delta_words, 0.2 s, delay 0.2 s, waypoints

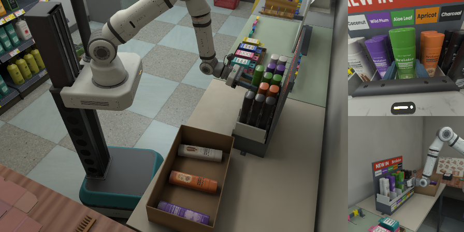R 351 723 917, 89 18 -42, -43 -1 -90, 48. Base. Camera 937, -1 71 71, 100 1 0

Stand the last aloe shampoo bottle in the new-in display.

R left 1 down 23 tipaway 0 close 6 B501500500
